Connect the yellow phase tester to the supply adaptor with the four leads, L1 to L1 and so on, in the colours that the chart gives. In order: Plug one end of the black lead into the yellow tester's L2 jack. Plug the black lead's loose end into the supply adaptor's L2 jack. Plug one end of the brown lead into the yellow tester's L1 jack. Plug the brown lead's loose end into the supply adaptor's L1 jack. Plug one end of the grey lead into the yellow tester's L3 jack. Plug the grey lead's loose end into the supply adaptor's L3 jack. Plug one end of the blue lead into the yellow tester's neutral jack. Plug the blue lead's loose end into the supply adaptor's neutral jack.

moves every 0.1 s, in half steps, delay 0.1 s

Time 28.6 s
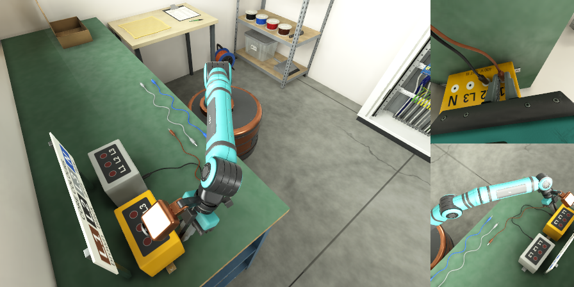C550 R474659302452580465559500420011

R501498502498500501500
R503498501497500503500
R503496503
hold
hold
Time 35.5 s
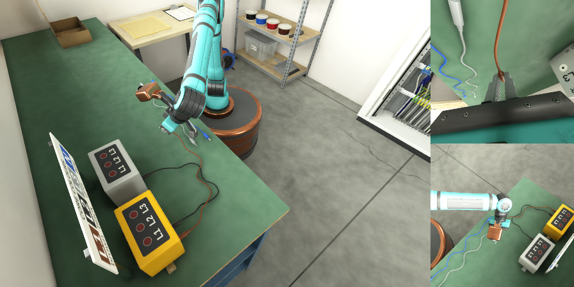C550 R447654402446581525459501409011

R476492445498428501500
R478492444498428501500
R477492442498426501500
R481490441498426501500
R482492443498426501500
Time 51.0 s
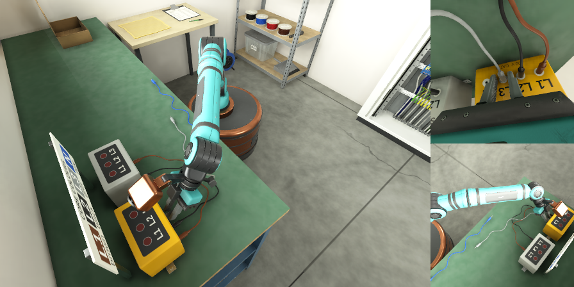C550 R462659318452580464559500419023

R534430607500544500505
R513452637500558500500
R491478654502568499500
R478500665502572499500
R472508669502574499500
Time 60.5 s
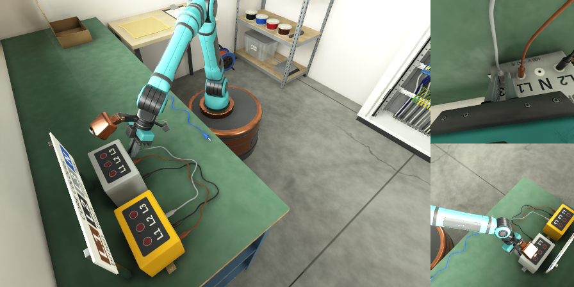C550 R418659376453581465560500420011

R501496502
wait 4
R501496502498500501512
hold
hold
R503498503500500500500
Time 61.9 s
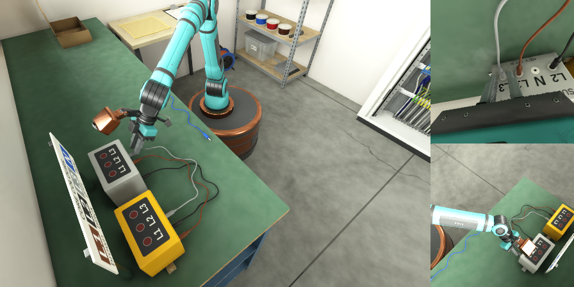C550 R423654379454581464563500422023

R595458560500444500500
R596484557500436500500
R596502555498432501500
R596508555497432499500
R596510555497430499500
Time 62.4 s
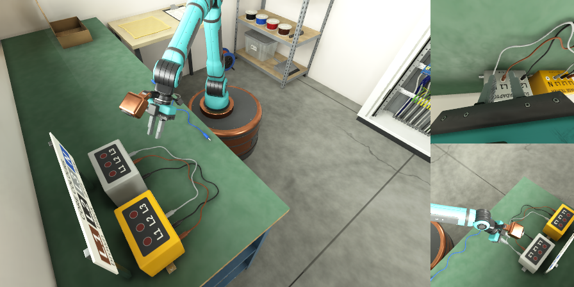C550 R442649390472581448588501453028

R594510558499430498500
R594510558499430498500
R597510559499430498500
R597512559499430498500
R597512561499430498500
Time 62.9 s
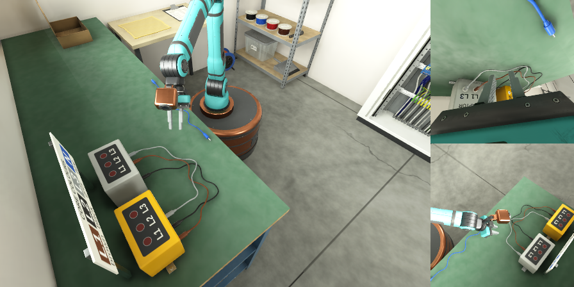C550 R461651402500581441600501501028

R596512562499430498500
R592512557499434498500
R582516547499440498500
R571522532499450498500
R557532513501460497500
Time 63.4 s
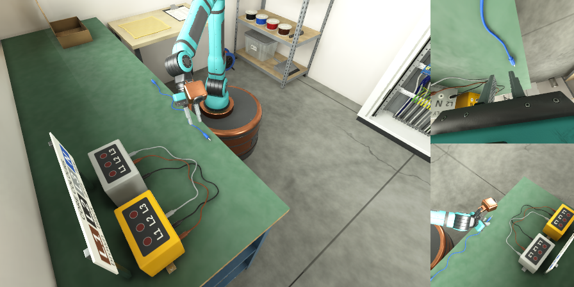C550 R479654413526581447589501545028

R540532502501472497500
R524522496
hold
hold
hold
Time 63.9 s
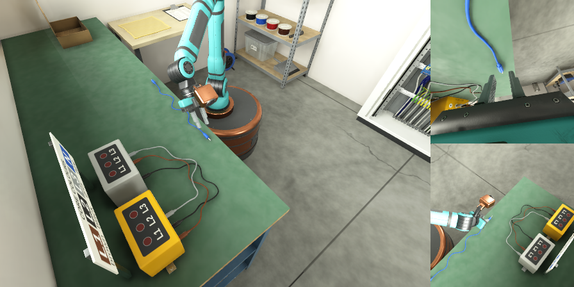C550 R486659413535580452581500558028

hold
R504512492
R505524484500498500500
R509538476
R512540473
R514536477
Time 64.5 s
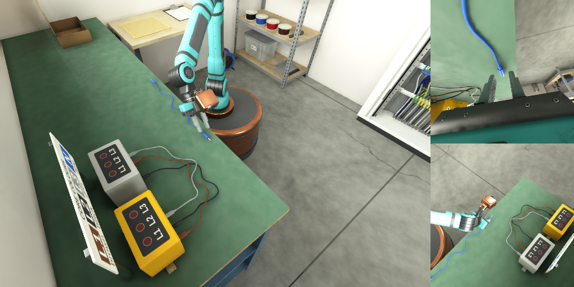C550 R486664410535581452581500559028

R513530483
R510516491
hold
hold
hold
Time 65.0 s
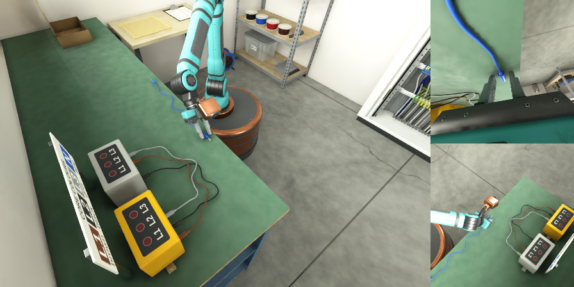C550 R488669407535580452581500559028

R501498502500500500472
hold
hold
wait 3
R499470504498504501500
R494442500498512501500
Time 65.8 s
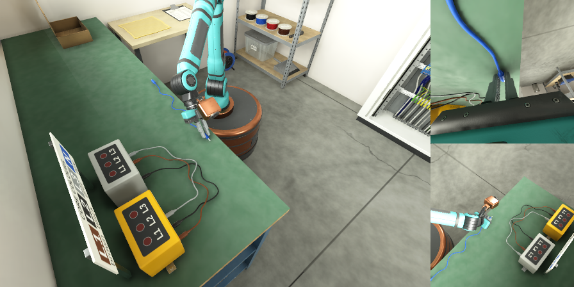C550 R488669407535581452581500559011

R486420477500530500500
R480418444500548500500
R475438409500562500500
R472462387499570503500
R471478377499572503500
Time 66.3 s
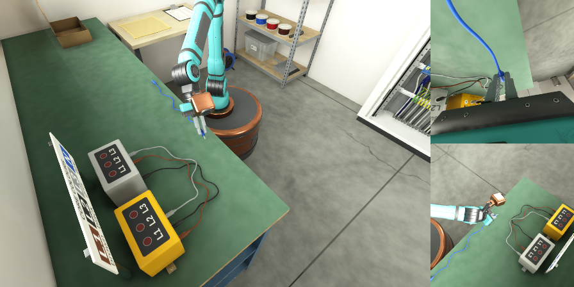C550 R485656398521581445594499535011

R470488373496574501500
R470488373496574501500
R470490373496574501500
R470490375499574503500
R470492375499574503500
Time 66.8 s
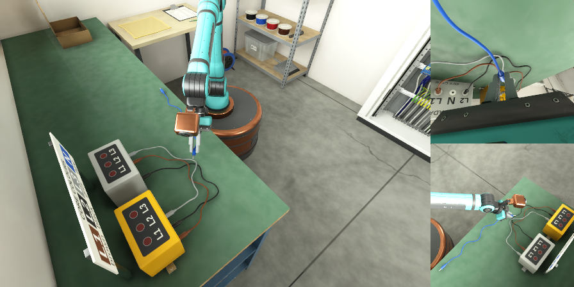C550 R478654372491581442599499483011

R471490377499574503500
R469492378497574503500
R468496380499574503500
R464502383499570503500
R457520398499558503500
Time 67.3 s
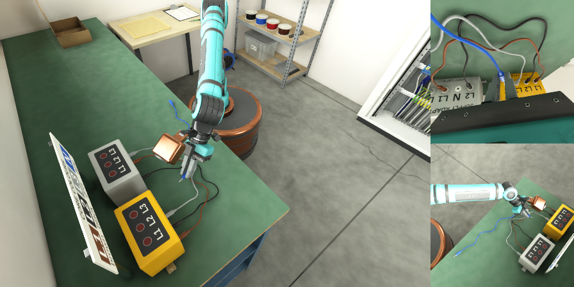C550 R472653346463581455577500436011

R450536417499542503500
R447536439499524503500
R450528457
R467512475
R484504490500502500500
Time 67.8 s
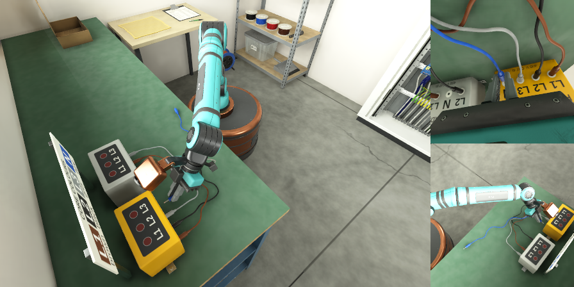C550 R462659331452581465560500420011

hold
R501496502
R501498502
hold
R500498500
R499496498
R496496495
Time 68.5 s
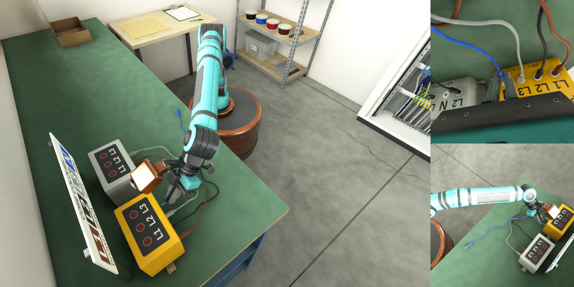C550 R461660330452581465559500419011

R492496494
R490496495
R490496495
R490496495
R489496493
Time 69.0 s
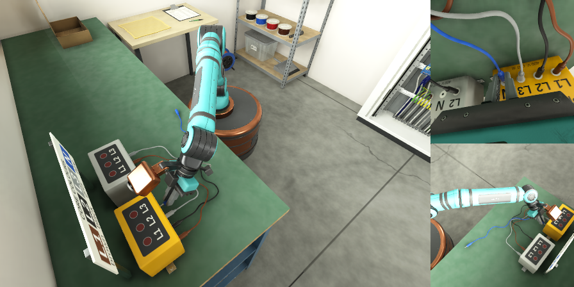C550 R459659328452581465559500420011

R487496494
R487496492
R487498492
R487498494
R486498490
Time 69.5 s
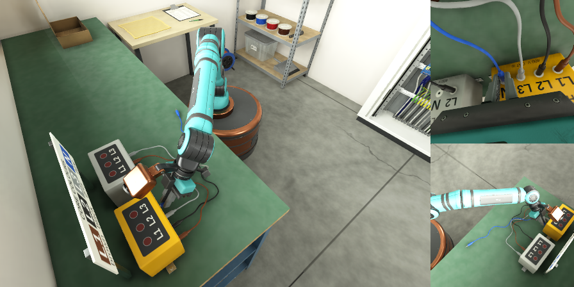C550 R457659327453581465559500419011

R484498488
R481498487
R484498488
R479498486
R501498502497500503500
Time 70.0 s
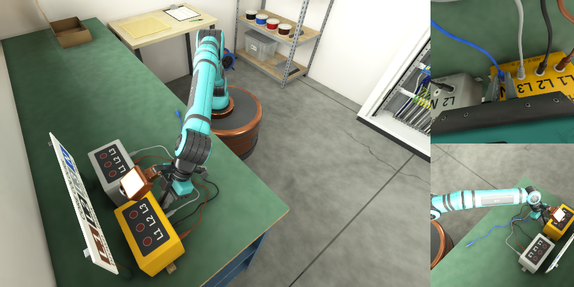C550 R456659326453582466559501419011

hold
hold
R504498505500500500500
hold
hold
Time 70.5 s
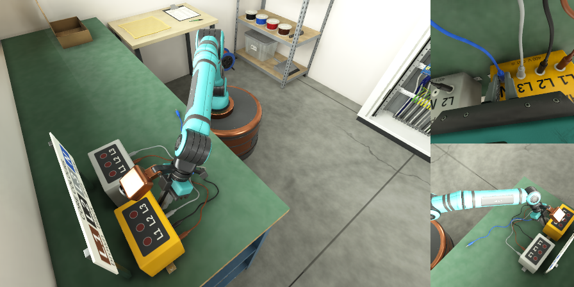C550 R455659325452581465559500420011

R502498506498500501500
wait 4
R501496502500500500500
hold
hold
hold
R503496503500500500512
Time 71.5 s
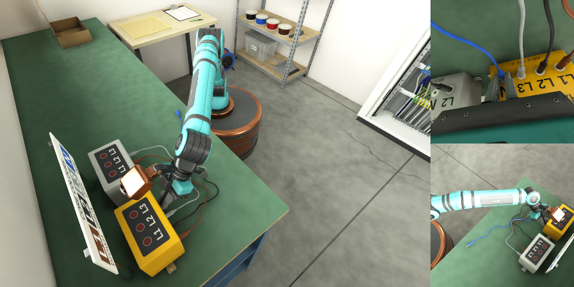C550 R455659325452580464560499420011

hold
hold
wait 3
R506490506500502500500
R520472517502506499500
R536450539502514499500
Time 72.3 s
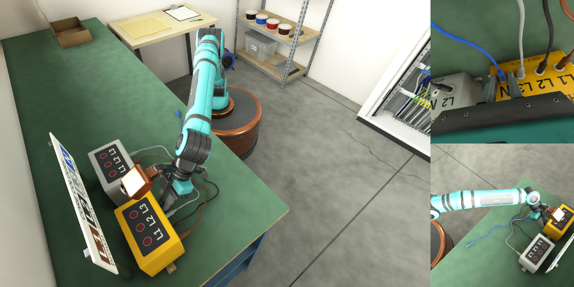C550 R455659326452580464560500420023

R544432570502528499500
R539432603500544500505
R523454629500556500500
R505480646500566500500
R495498653502570499500
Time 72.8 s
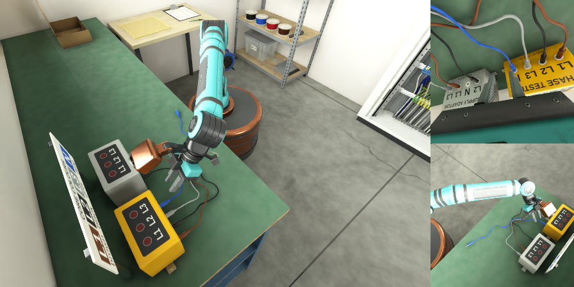C550 R462649340446581475541499409028

R492506656502572499500
R492508658502572499500
R490508659502572499500
R493508660502572499500
R493510660502572499500
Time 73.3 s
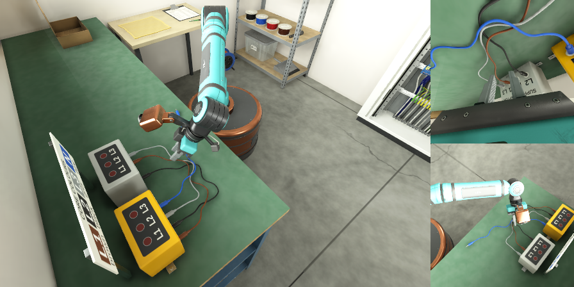C550 R460650371441581503493499400028

R495510659501572497500
R496510657501572497500
R496508657501572497500
R497510654502572499500
R499508654504572499500
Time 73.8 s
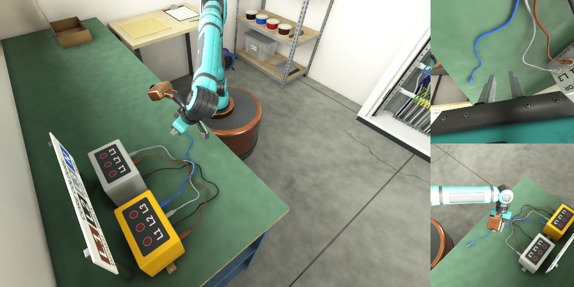C550 R459652403451582530445499416028

R499510645501568497500
R499516633501562497500
R496522613501552497500
R495530588502542499500
R494532561502530499500
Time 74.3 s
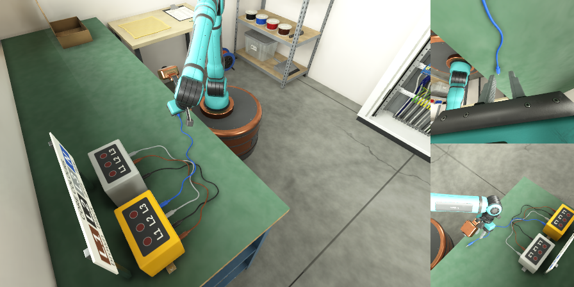C550 R458655431470582549414499449028

R497522535
R499510517
hold
hold
hold
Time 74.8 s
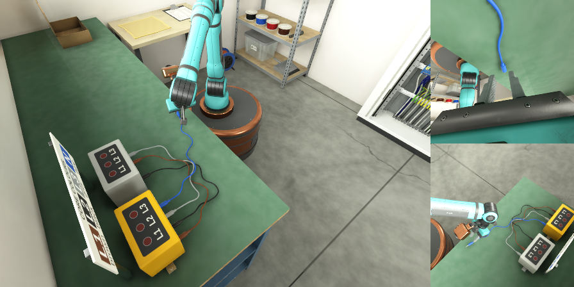C550 R457659439477582553408500461028

R490520516500502500500
R481540527
R479552534
R483548533
R491532524
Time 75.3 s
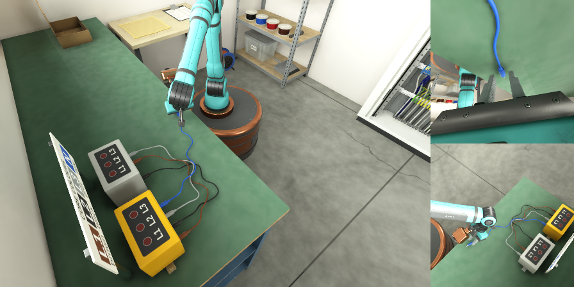C550 R454666442478582553408500461028

hold
hold
hold
R501496502500502500472
hold
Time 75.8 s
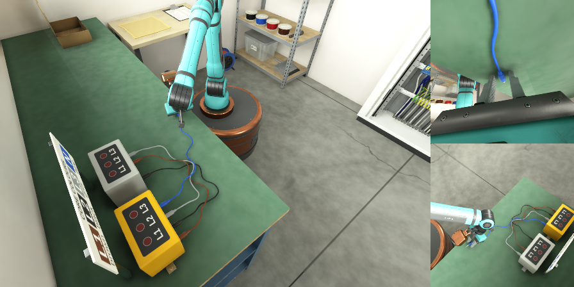C550 R453669444478582553408500461028

hold
hold
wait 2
R502470499498494501500
R501442491498484501500
R498420467498466501500
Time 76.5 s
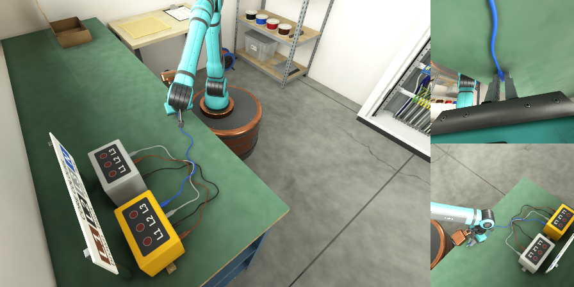C550 R453667444477582553408500461011

R494420441500450500500
R488440416500438500500
R483464402501430502500
R479482397501426502500
R481490395499426503500
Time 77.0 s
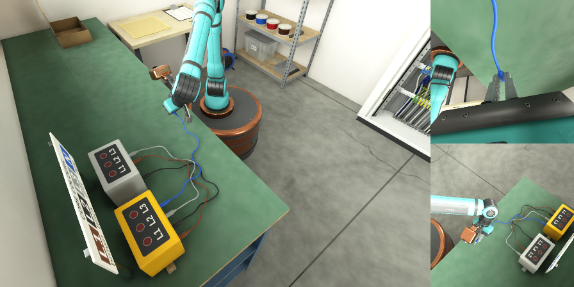C550 R451655430460582541429501429011

R482492392498426501500
R484494392498426501500
R483492390498424501500
R485492389498424501500
R485494389498424501500
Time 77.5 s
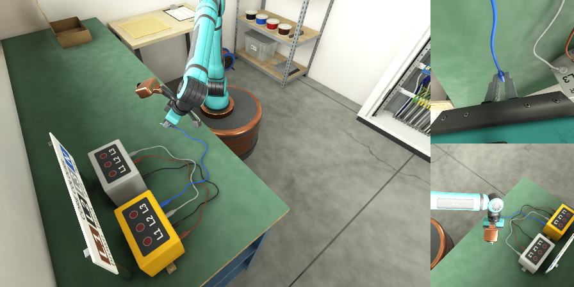C550 R447653407445582516474501403011

R487492389496424501500
R490492390496426501500
R490492390496426501500
R488496390498426501500
R485502394498428501500
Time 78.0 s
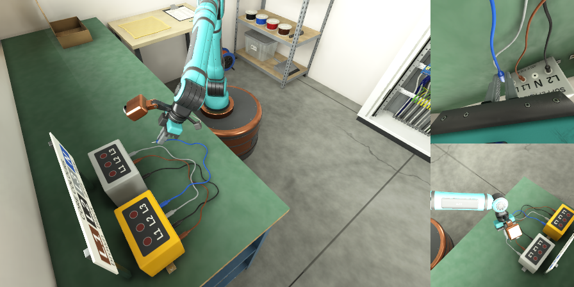C550 R445652384444582486527501404011

R473518404496440499500
R461536418496456499500
R453540438497474499500
R454530454498486501500
R467514475
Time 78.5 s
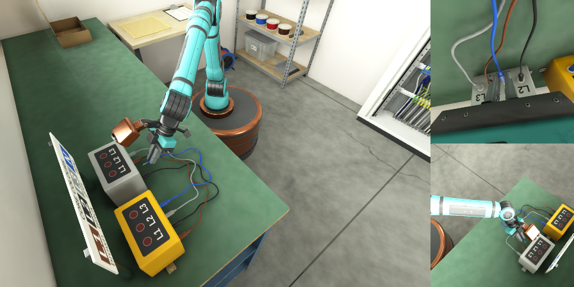C550 R438658366453582467558501419011

R484504488
hold
hold
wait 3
R497496499
R495496497
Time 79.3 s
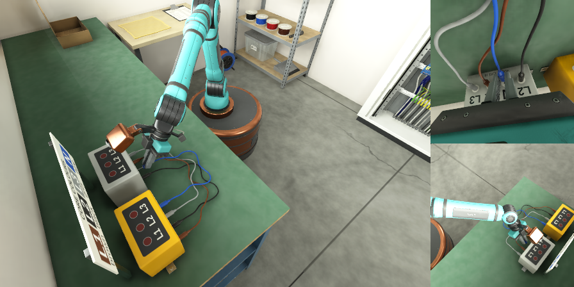C550 R435659363453581466559500419011

R492496494
R489496493
R489496493
R487496494
R488496495
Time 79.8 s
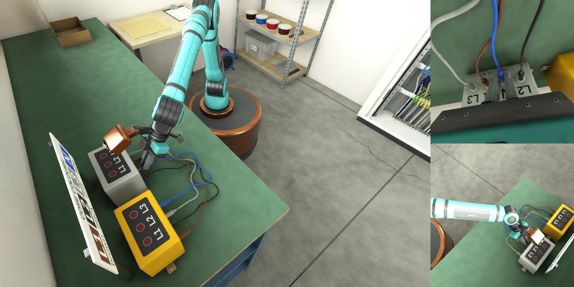C550 R433659362453582466559500419011

R487496494
R487496492
R487498492
R487498492
R484498490498500501500
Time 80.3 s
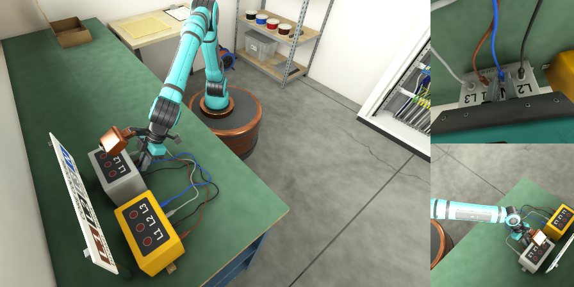C550 R431659361454582466559500419011

R482498489
R482498489
R479498486
R501498502497500503500
R504498505497500503500
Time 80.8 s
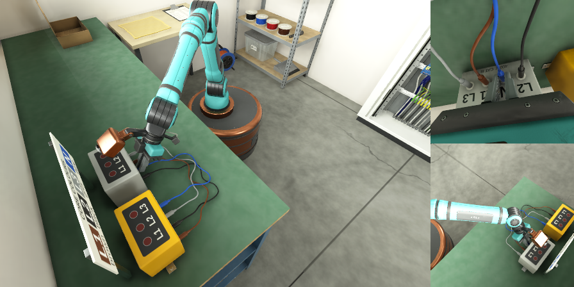C550 R430659360455583467559500420012

hold
hold
hold
hold
R502496506501502502500
hold
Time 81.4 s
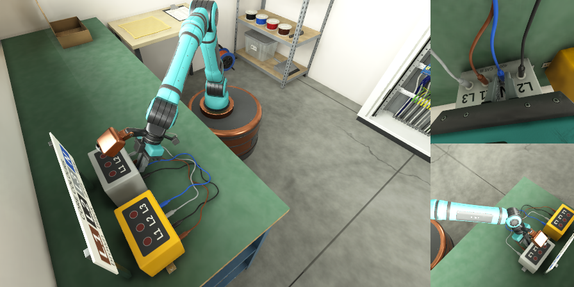C550 R430659359454582465560500420011

hold
hold
R501496504500500500500
hold
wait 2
R501496502500500500500
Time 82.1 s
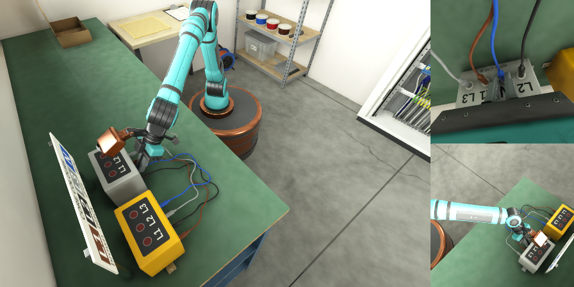C550 R430659359454582465560500420011

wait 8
R501496502500500500512
hold
hold
hold
R507488508
R523470518501502502500
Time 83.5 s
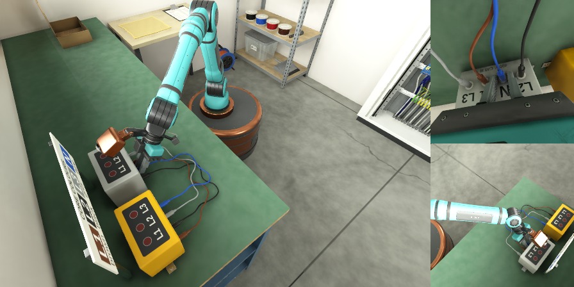C550 R430659359454582465560500420023

R542444533
R561416545
R570396553498500501540
R573388556500500500540
R572392554500500500540
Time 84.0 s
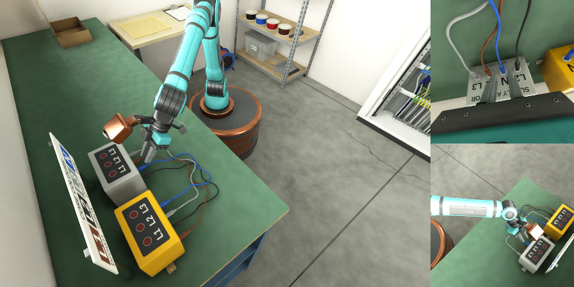C550 R438648366453582466559500419023

R564404549500500500536
R555422541
R542438533
R531456524
hold
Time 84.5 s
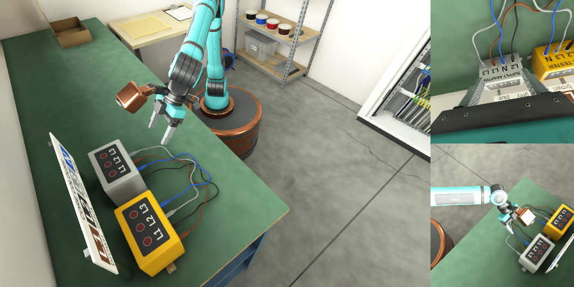C550 R450630375453581466559500419080

hold
hold
hold
hold
hold
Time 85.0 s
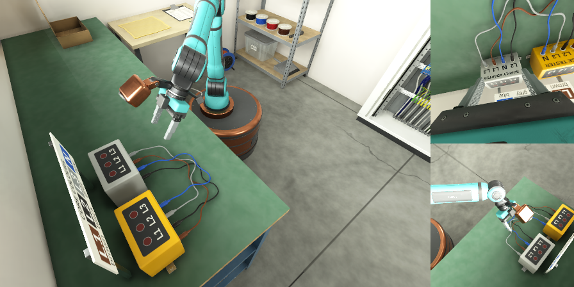C550 R452627376453581466559500419080

hold
hold
hold
hold
hold
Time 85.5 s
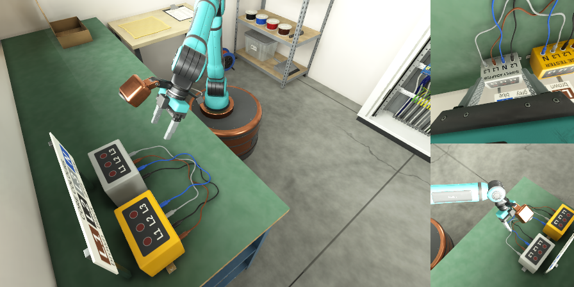C550 R452627376453581466559500419080

done
